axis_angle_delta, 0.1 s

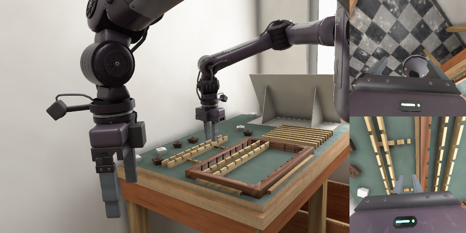R 541 -356 102, 0 0 -100, -94 34 0, 22. L 477 373 237, 0 0 -100, 30 -95 0, 110. Base. Camera 202 769 462, 39 -89 -22, -92 -38 -8

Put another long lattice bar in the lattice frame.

right position: 4.0 -1.5 -1.0; rotation: -0.56 -0.82 -0.13 0.4
left position: 0.0 0.0 -0.1
